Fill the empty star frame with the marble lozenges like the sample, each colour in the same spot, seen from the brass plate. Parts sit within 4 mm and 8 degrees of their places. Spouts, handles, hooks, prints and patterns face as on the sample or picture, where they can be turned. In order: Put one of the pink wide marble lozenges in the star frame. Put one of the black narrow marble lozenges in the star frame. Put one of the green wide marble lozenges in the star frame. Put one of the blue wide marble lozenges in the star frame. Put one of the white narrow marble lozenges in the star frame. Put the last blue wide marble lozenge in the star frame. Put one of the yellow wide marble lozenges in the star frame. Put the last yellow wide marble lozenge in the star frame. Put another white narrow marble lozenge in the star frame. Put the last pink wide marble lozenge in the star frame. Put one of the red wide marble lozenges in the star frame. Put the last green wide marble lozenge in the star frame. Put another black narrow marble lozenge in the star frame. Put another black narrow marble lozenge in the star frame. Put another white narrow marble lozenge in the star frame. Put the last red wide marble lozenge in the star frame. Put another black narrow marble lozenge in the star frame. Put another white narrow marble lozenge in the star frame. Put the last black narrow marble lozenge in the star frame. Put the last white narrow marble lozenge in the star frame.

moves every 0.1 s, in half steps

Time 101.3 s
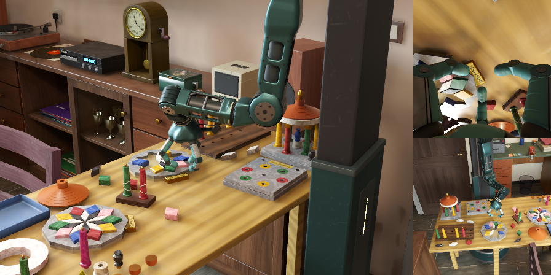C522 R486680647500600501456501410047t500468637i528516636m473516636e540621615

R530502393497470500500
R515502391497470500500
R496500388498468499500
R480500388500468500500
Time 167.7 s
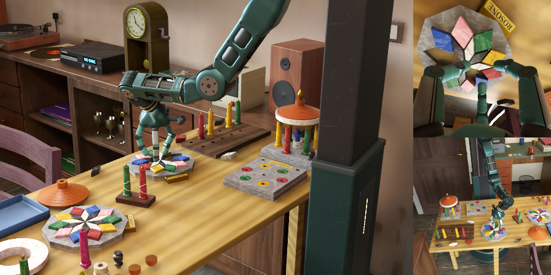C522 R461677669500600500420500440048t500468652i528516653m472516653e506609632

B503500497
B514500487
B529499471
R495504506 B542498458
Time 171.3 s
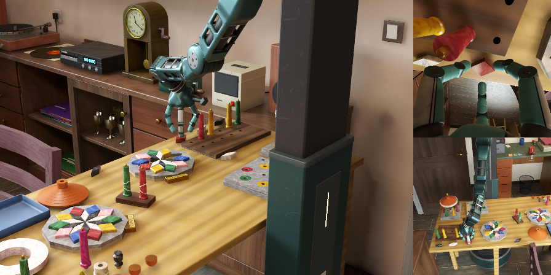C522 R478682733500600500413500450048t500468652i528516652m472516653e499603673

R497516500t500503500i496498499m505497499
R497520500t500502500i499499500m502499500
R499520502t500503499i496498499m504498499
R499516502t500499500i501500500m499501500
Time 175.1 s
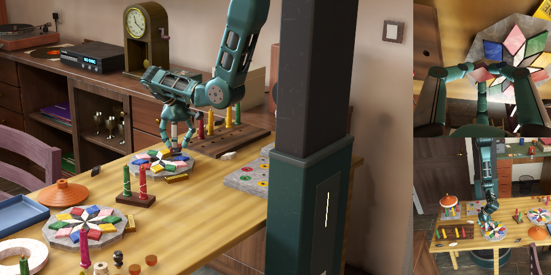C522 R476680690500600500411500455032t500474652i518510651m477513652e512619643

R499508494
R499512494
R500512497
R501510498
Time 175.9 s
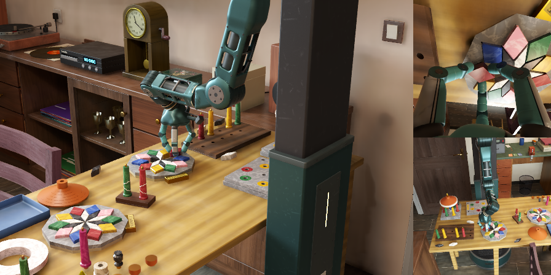C522 R476683690500600500411500454032t500474652i518510651m477513652e513619642

hold
Rt500504499i497498499m506497498
Rt500499500i500500499m501500500
Ri501500500m499500500
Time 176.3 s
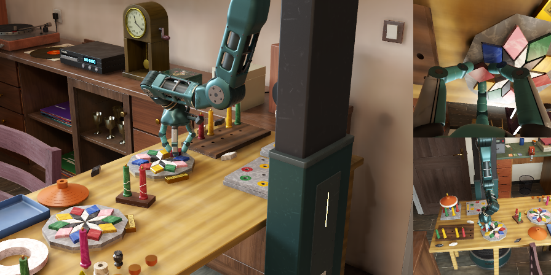C522 R476683690500600500411500454033t500473652i518511652m477513652e513619642

Rt500499500i501501500m498501500
Rt500499500i502501500m498501500
Rt500498500i503501500m497502500
Rt500498499
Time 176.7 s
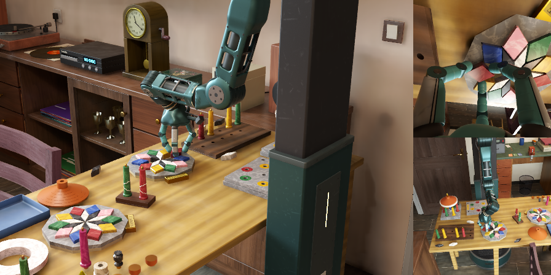C522 R476683690500600500411500454037t500471652i520512651m476514652e513619642

Rm496502500
Rt500501500m496502501
Rm496502501
Rm497502501
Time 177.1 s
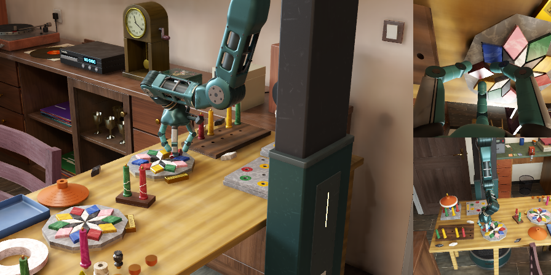C522 R476683690500600500411500454040t500470652i522513652m474515652e513619642

Rm497502501
hold
hold
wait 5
R498500499
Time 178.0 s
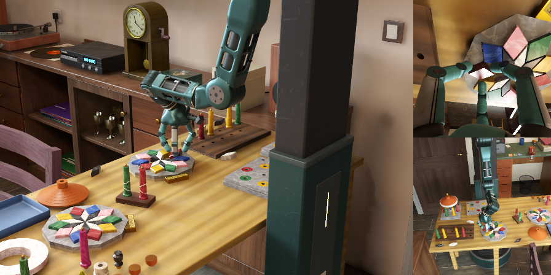C522 R476683690500600500411500454040t500471652i522513652m473515652e513619642

R496496499
R494492498
R494490498t500499500i502501500m501500501
R493492496i504502500m502499500
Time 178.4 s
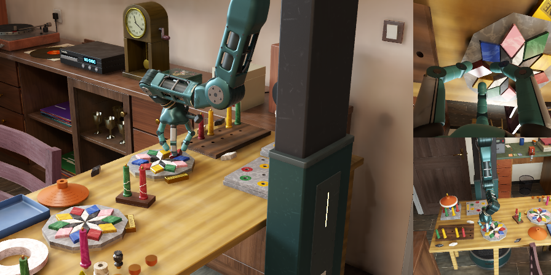C522 R475682689500600500411500454042t500471652i522513652m471517653e512619642

R490494497i504502501
R490498497t500499500
R490498497i502501501
R491502498
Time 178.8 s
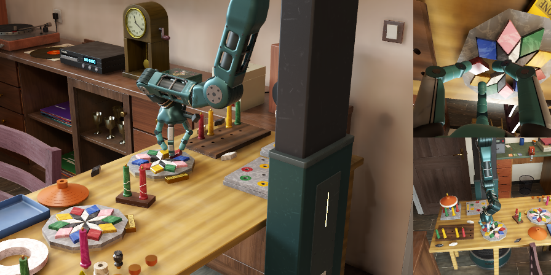C522 R473681688500600500411500454044t500470652i526515652m473516653e511619643

R494506498
R498510499
R499510502
R499508502
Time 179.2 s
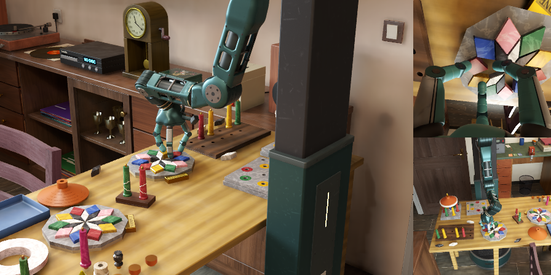C522 R472683688500600500411500454045t500469652i526515653m473516653e510618643

R500504500
hold
hold
R502484501t500504500i495497500m504498500
R500468510498498499500
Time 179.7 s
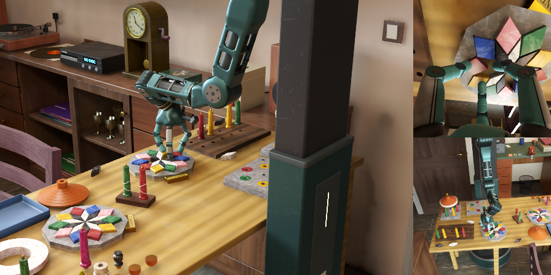C522 R472682688500600500411500454043t500470652i526515653m474515652e510618643

R497462539500490500500t500504500m504498500
R496468569500482500500i497498499m502499500
R497472593500478500500t500505499i493496497m507496498
R498474607500476500500t500501500i499499500m501499500
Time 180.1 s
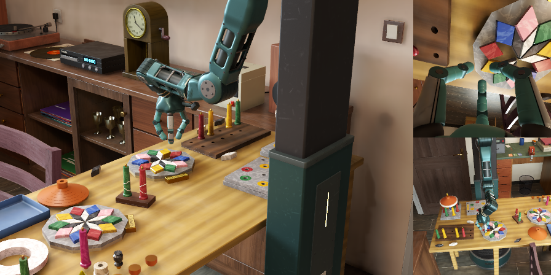C522 R471675701500600500417500444032t500475652i520511652m479512652e507616649

R503476611500476500500t500503499i496498498m505497498
R509476608500476500500t500499501i504502501m498501501
R516474606503476500500i503502501
R523474604503474500500
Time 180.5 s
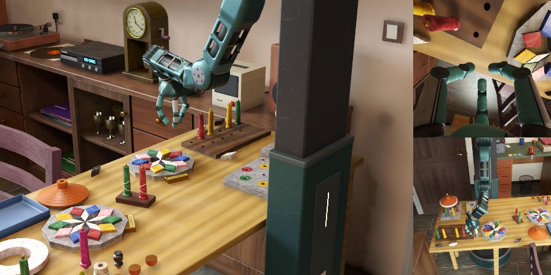C522 R473669724500600499428500431030t500476652i520511652m480511652e502611662

R530474602502474501500
R540474600502476501500
R549474595503476500500
R557474591503474500500
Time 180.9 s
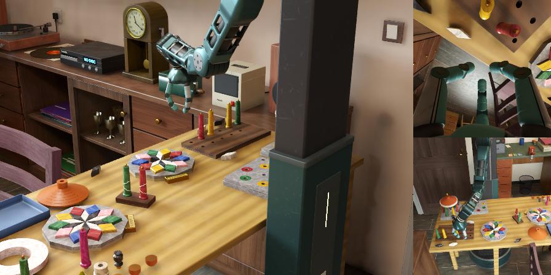C522 R481664746500600500442500418032t500475653i521512652m479512652e504604674

R567474586500474500500
R574476581500476500500
R577476576502476501500
R580476570503476500500
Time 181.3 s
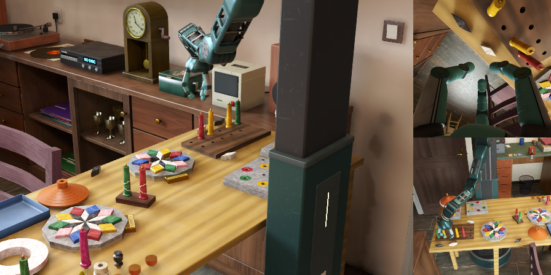C522 R496659764500600499459499409032t500475653i521512652m479512652e510598686

R574478561503478500500
R565482553500480500500
R551486539500486500500
R535490526501490498500
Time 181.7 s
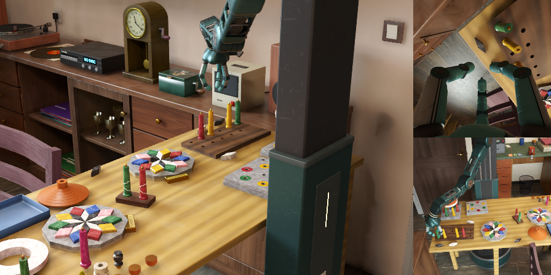C522 R510655775500600499472499404032t500475653i521512652m479512652e517591694

R517496511
R503496505
R498500499
hold
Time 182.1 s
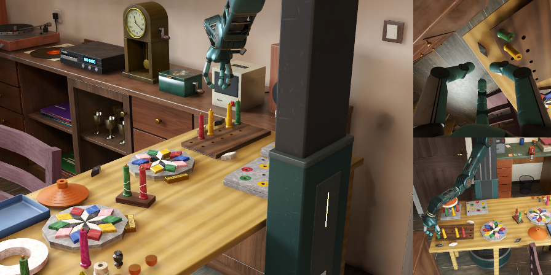C522 R512654777500600500474500403032t500475653i521512652m479512652e518590695

hold
R500508500e501508498
R500522500e501522498
R500536500e500536500
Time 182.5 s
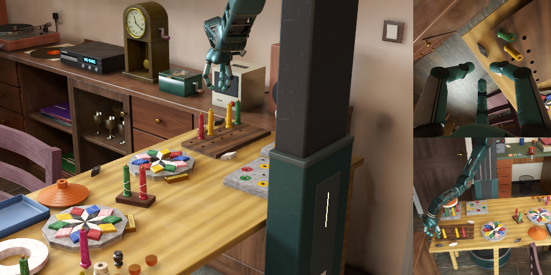C522 R512656777500600500474500403032t500475653i521512652m479512652e518592695

R500548500e502542501
R499554502e502542501
R499550502e502544501
R500546500e501546498
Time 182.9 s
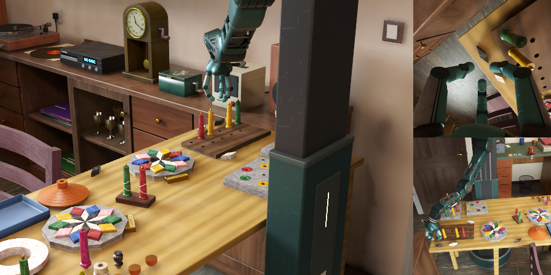C522 R512667777500600500474500403032t500475653i521512652m479512652e518601695

R500544500e501546498
R500544500e501546498
R500544500e501546498
R500544500e501546498
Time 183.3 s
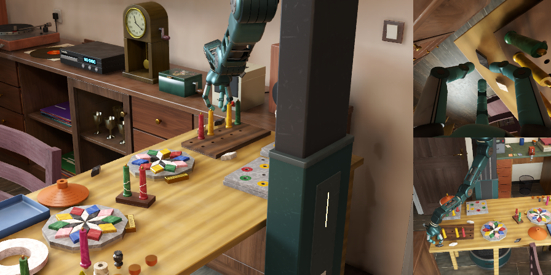C522 R512677777500600500474500403032t500475653i521512652m479512652e518611695

R498538499e501548498
R500526500e503542497
Re501520498
hold
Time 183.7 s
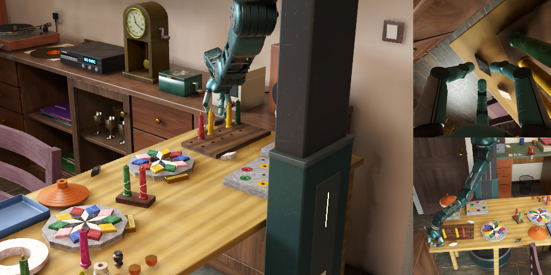C522 R512683777500600500474500403032t500475653i521512652m479512652e518619695

hold
R500502497
hold
R500502500t500501500i499500500m501500500
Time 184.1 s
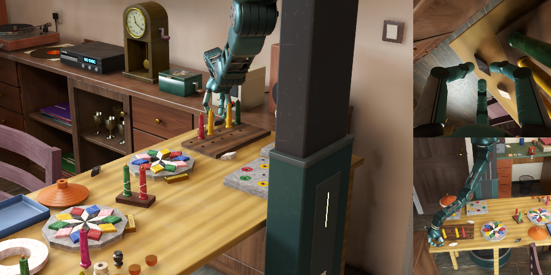C522 R512683777500600500474500403032t500475653i521512652m479512652e518619695

R499508502t500505498i495497498m505497498
R497514503t500501500i499500500m501500500
R497520500502502501500
R498522499
